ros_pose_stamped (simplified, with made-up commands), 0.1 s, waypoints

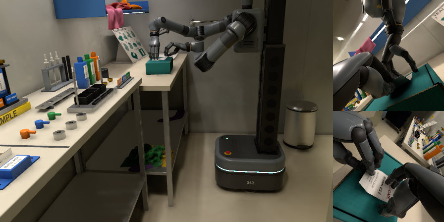R 629 -40 891, -1 -4 -100, 0 100 -5, 51, tips 17 12 123, 27 80 125, 6 80 124, -16 81 121. L 557 -24 906, 74 20 -64, -61 -19 -77, 0, tips 17 -37 123, 24 -50 124, 6 -52 125, -12 -45 119. Base. Camera 223 1885 1187, 17 -93 -33, -98 -17 -5
right_pose: {position: {x: 0.6289, y: -0.0404, z: 0.8907}, orientation: {x: -0.003, y: -1.000, z: 0.023, w: 0.006}}
right_gripper: {position: 0.0514}
right_thumb: {thumb_x: 0.0169, thumb_y: 0.0125, thumb_z: 0.1234}
right_index: {index_x: 0.0266, index_y: 0.0803, index_z: 0.1250}
right_middle: {middle_x: 0.0056, middle_y: 0.0804, middle_z: 0.1243}
right_ring: {ring_x: -0.0157, ring_y: 0.0812, ring_z: 0.1211}
left_pose: {position: {x: 0.5575, y: -0.0239, z: 0.9059}, orientation: {x: -0.728, y: 0.540, z: -0.261, w: 0.333}}
left_gripper: {position: 0.0000}
left_thumb: {thumb_x: 0.0170, thumb_y: -0.0365, thumb_z: 0.1232}
left_index: {index_x: 0.0237, index_y: -0.0496, index_z: 0.1244}
left_middle: {middle_x: 0.0056, middle_y: -0.0519, middle_z: 0.1249}
left_ring: {ring_x: -0.0125, ring_y: -0.0455, ring_z: 0.1192}
base: {forward: 0.0000, left: 0.0000, turn_left: 0.000}

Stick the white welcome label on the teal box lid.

right_pose: {position: {x: 0.6289, y: -0.0406, z: 0.8844}, orientation: {x: 0.002, y: -1.000, z: 0.031, w: 0.005}}
right_gripper: {position: 0.0538}
right_thumb: {thumb_x: 0.0167, thumb_y: 0.0126, thumb_z: 0.1234}
right_index: {index_x: 0.0265, index_y: 0.0826, index_z: 0.1252}
right_middle: {middle_x: 0.0056, middle_y: 0.0824, middle_z: 0.1253}
right_ring: {ring_x: -0.0159, ring_y: 0.0822, ring_z: 0.1213}
left_pose: {position: {x: 0.5611, y: -0.0213, z: 0.9079}, orientation: {x: -0.727, y: 0.542, z: -0.262, w: 0.331}}
left_gripper: {position: 0.0080}
left_thumb: {thumb_x: 0.0168, thumb_y: -0.0294, thumb_z: 0.1227}
left_index: {index_x: 0.0242, index_y: -0.0588, index_z: 0.1248}
left_middle: {middle_x: 0.0056, middle_y: -0.0600, middle_z: 0.1249}
left_ring: {ring_x: -0.0130, ring_y: -0.0552, ring_z: 0.1202}
base: {forward: 0.0009, left: 0.0000, turn_left: 0.000}
